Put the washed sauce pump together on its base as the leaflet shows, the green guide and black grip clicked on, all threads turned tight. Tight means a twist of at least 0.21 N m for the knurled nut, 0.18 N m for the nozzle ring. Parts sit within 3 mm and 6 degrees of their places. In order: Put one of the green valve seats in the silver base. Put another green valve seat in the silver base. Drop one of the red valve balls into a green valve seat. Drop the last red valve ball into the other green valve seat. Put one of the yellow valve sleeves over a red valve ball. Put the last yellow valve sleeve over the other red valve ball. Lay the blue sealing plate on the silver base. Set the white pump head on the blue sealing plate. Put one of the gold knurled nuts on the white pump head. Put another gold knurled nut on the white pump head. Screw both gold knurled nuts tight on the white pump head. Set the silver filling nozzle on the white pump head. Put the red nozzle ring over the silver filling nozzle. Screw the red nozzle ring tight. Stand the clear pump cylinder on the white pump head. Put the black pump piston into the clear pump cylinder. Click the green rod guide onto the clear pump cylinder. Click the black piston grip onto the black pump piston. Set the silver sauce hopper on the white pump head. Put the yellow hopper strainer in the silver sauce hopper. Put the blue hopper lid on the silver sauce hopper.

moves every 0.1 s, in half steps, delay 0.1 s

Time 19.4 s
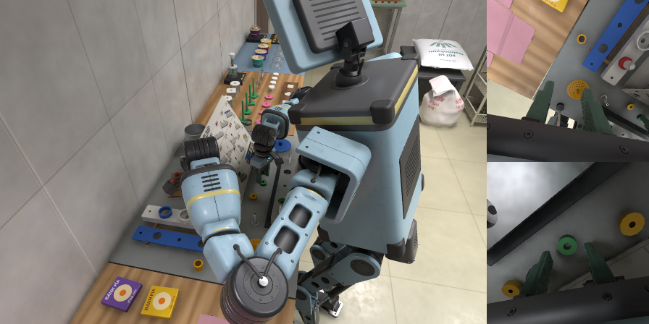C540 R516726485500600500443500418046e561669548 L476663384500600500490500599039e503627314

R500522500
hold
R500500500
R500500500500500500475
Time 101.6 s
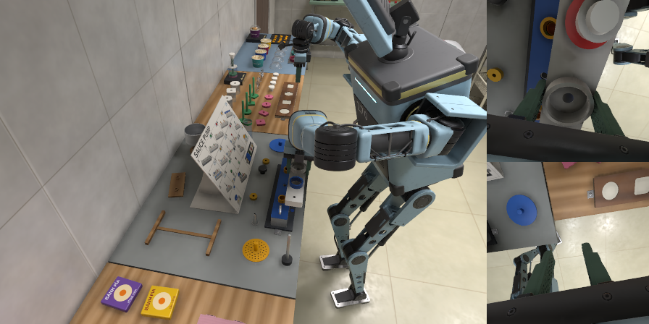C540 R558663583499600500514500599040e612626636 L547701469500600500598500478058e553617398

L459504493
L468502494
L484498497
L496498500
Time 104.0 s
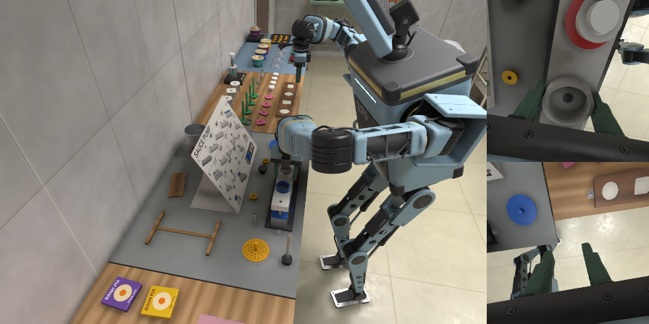C540 R558663583499600500514500599040e612626636 L536707469500600500598500478058e552620400

L500524500
L500512500
hold
hold
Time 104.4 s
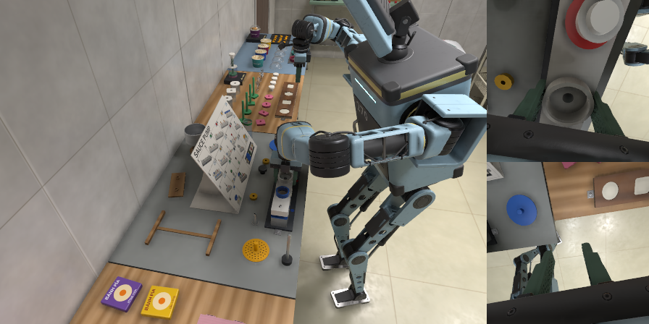C540 R558663583500600500514500599040e612626636 L536712468500600500598500478058e551624400

hold
L500506502
L500516500
L500512500
hold
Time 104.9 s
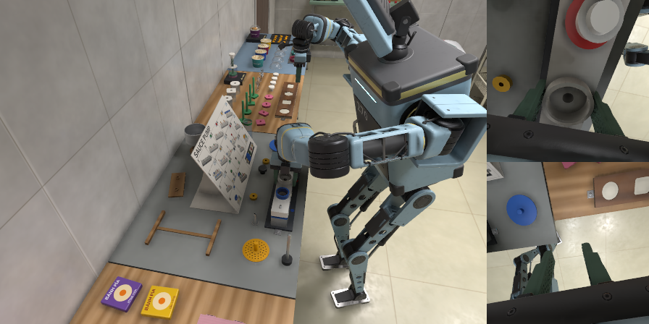C540 R558663583500600500514500599040e612626636 L536715468500600500598500478058e551626401

hold
L500500500500500500510
hold
hold
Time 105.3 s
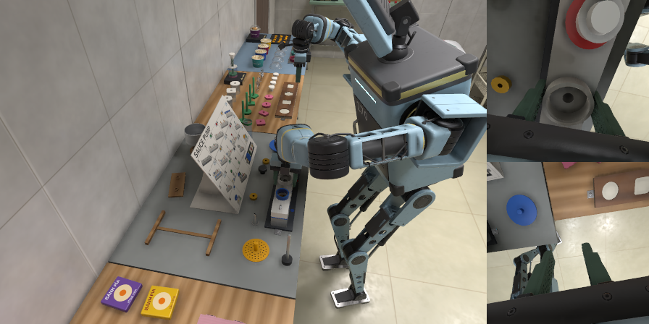C540 R558663583499600500514500599040e612626636 L536715469500600500598500478066e551626401

hold
hold
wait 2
L500474500
L500444500e506460494
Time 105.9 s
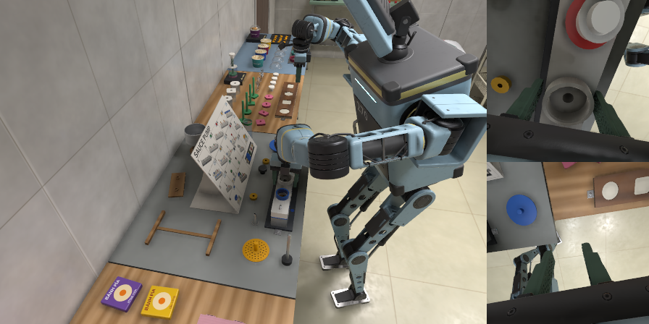C540 R558663583500600500514500599040e612626636 L536715469500600500598500478068e551626401

L500418500e509446487
L498414500500504500500e509450489
L474436496500522498500e507468490
L445462491500540500480e502488500
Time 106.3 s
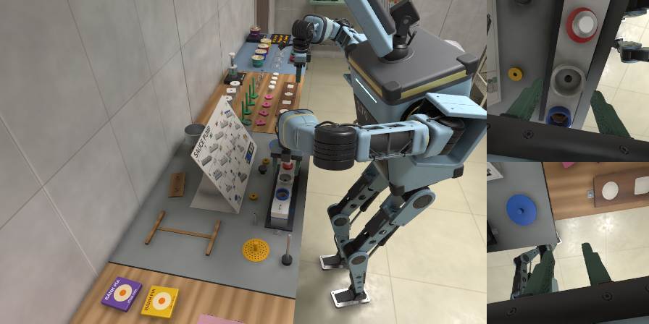C540 R558663583499600500514500599040e612626636 L534697468500600500596500471068e553615398

L427500489500552500500e495514508
L419532487500556500500e489534517
L419550487500558500500e487546521
L423556487500558502500e489548523
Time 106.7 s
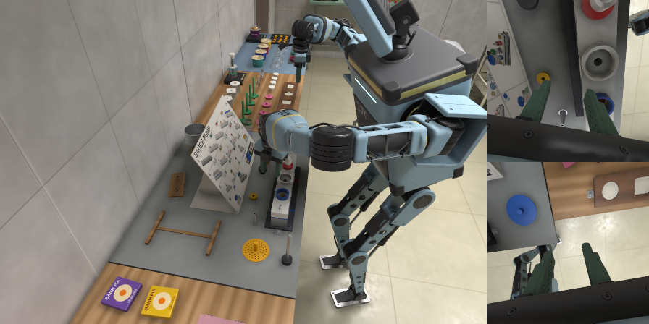C540 R558663583500600500514500599040e612626636 L519700466501600500581499441048e552618400

L437566490500556502500e490552527
L451568491500552502500e492550527
L472562496500544500500e495542520
L486546497500530500500e499530512
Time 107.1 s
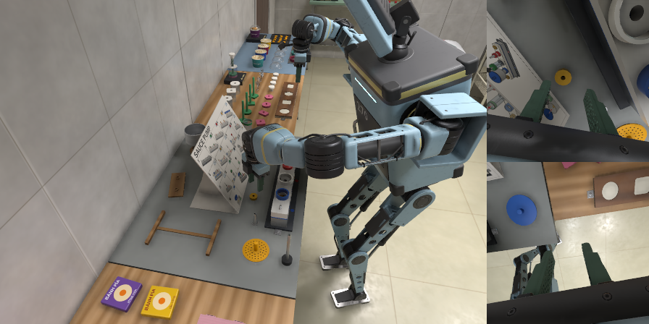C540 R558663583499600500514500599040e612626636 L507713464501600500551499414048e550629405

L496526500500516502500
hold
hold
hold
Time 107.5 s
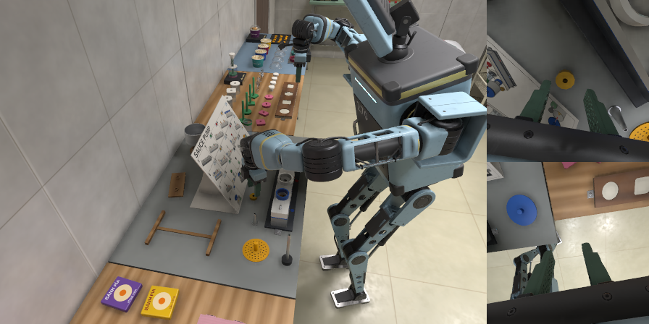C540 R558663583499600500514500599040e612626636 L506718464500600500542500409048e549633407

L498526504
L496550506
L498556506
L498540502
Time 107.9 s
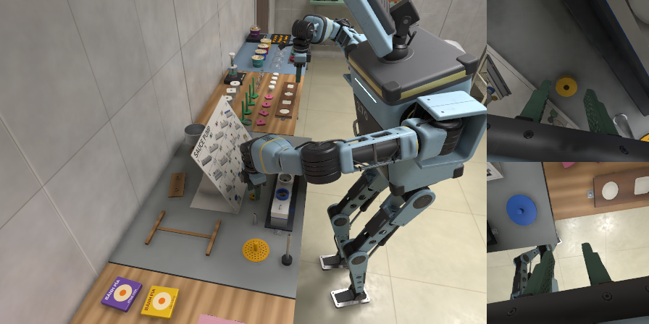C540 R558663583500600500514500599040e612626636 L505726465500600500542500409048e549639410

L500524500
hold
hold
L500500500500500500475
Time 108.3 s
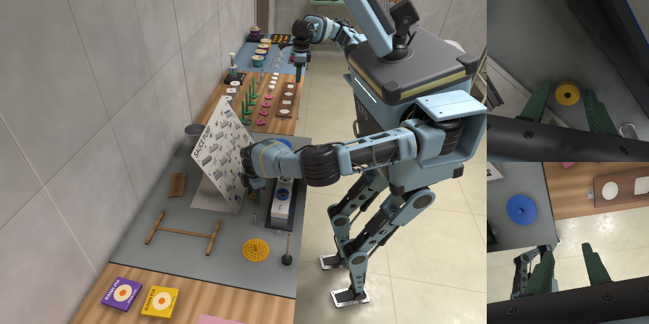C540 R558663583499600500514500599040e612626636 L505729465500600500542500409048e550641411

hold
hold
hold
hold
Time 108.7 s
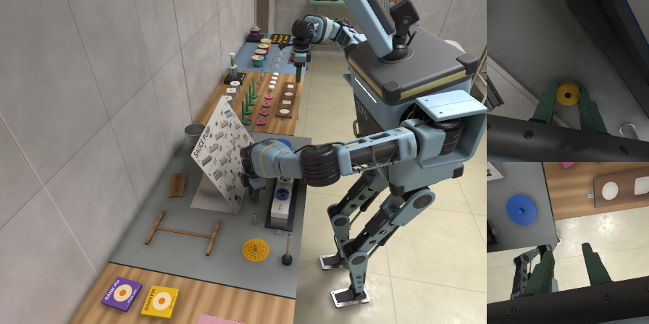C540 R558663583499600500514500599040e612626636 L505729465500600500542500409029e550641411

hold
L502470500500496500492e498476494
L504440498500488500500e499456484
L511418485500468500500e504444464
L524416468500448498500e511442447
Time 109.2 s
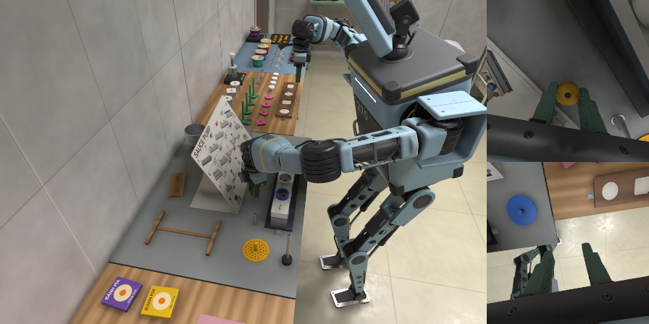C540 R558662583499600500514500599040e612626636 L506721464500600500548500412029e549636409

L535422450500438498500e520442431
L544434437500438500500e529446422
L552450429500438500500e537456416
L553458425500438500500e545462417
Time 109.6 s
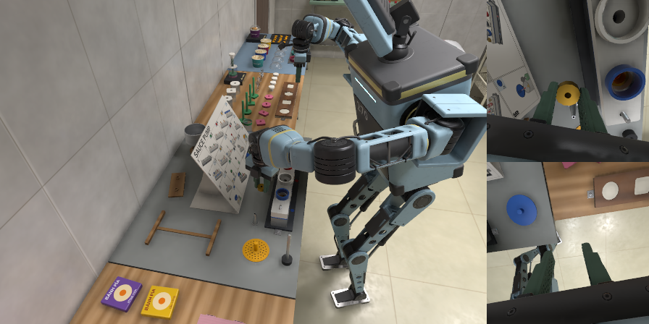C540 R558663583499600500514500599040e612626636 L514705453499600500581500442029e553624395

L553466425500440498500e547470423
L548468431500444498500e550472431
L541480447500456498500
L526482464500470500500
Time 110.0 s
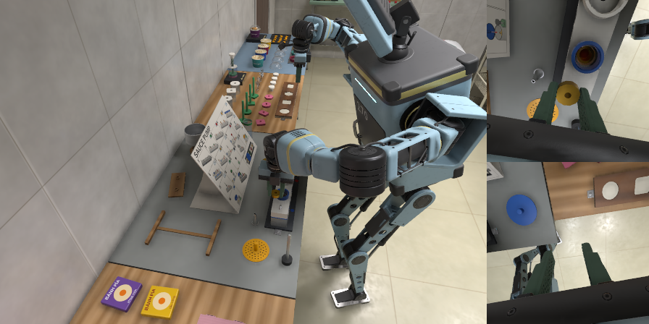C540 R558662583499600500514500599040e612626636 L525698438500600500598500481029e563617378

L515494481
L504498494500496500500
hold
hold
hold
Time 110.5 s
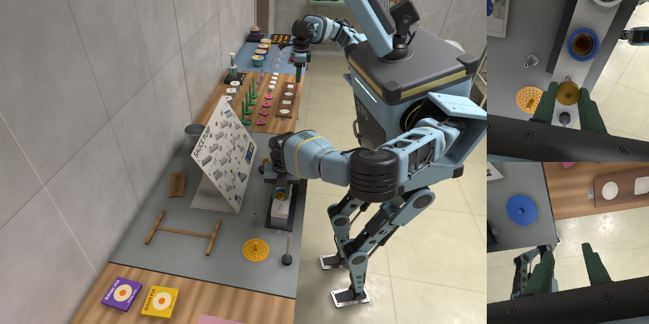C540 R558663583499600500514500599040e612626636 L528697434500600500600500491029e568616373

hold
hold
L498500500
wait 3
L502516498
L504530496
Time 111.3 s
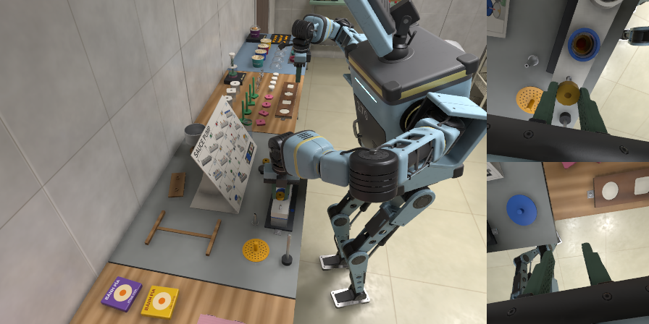C540 R558663583499600500514500599040e612626636 L527697434500600500600500491029e568616373

L504534496
L502528498
L502522498
L500514500
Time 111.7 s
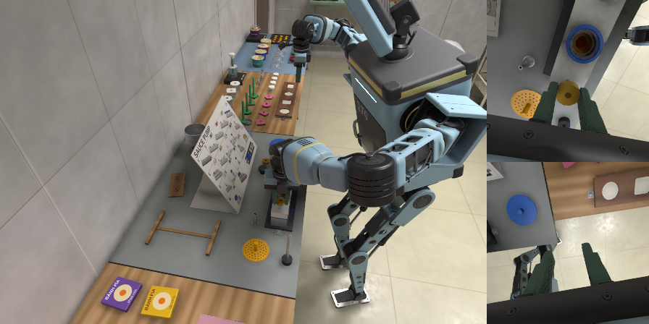C540 R558663583499600500514500599040e612626636 L528704434500600500600500491029e567620373

L500508500500500498500
hold
hold
hold
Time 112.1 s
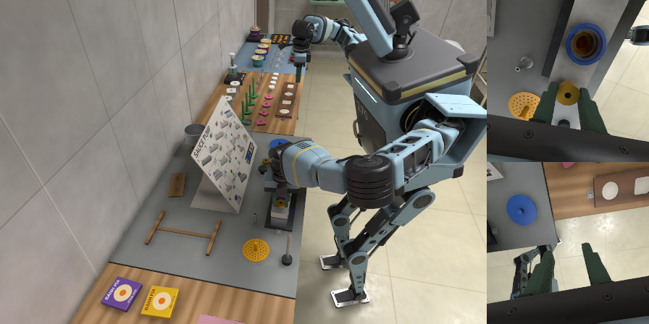C540 R558663583499600500514500599040e612626636 L528706433501600500600499491029e567621373

L500510500
L500518500
L500516500
hold
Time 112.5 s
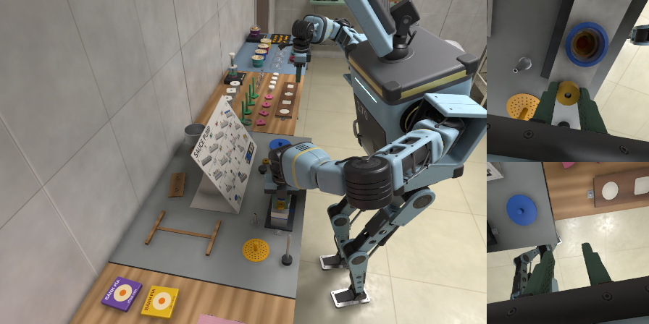C540 R558663583499600500514500599040e612626636 L528708433501600500600499491029e566622374

hold
hold
L500502500500544500504e498494502
L500502500502590502500
L500502500502608502500e500498500
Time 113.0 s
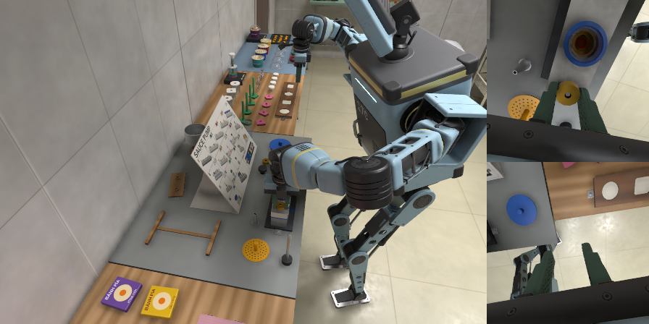C540 R558663583500600500514500599040e612626636 L528708433501600500595499469029e566621374

L500502502500610500500
L500502502502612500500
L500502502502612502500e500498500
L500502500502610502500
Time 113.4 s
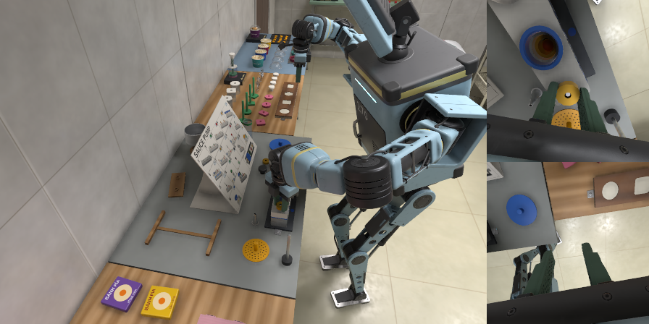C540 R558663583500600500514500599040e612626636 L528708433501600500552499415029e566622374

L500502500502612500500
L500502500502612500500e500500500
L500502500502610502500
L500502500502610500500
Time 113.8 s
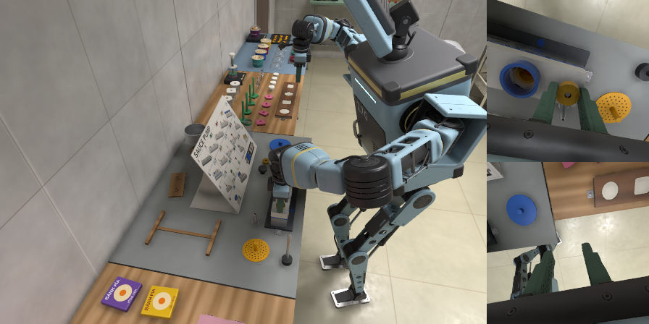C540 R558663583499600500514500599040e612626636 L528708433501600500474500404029e566621374

L500502500502602500512e500500500
L500502500502564500500
L500502500502524500500
L500500500500504500500
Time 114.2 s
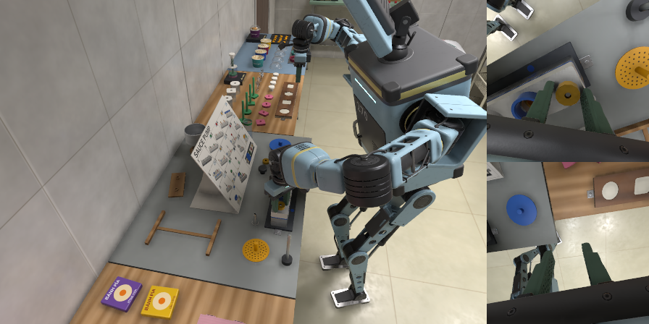C540 R558663583500600500514500599040e612626636 L528708433501600500418500443041e566621374

hold
hold
R487520477500486500508 L506470496
R471540454500472500500 L515440487
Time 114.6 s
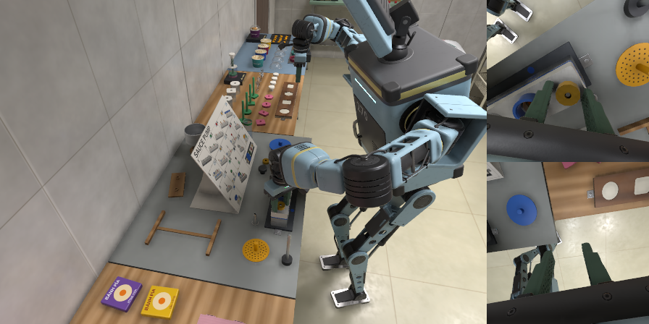C540 R557663583499600500513500599040e609626635 L528708433501600500418500443041e567620373

R462554438500464500500 L534430466
R460560430500458500500 L555438446e567466442
R459562426500456500500 L568444436e582472435
R457562425500456500500 L572448433e592482434
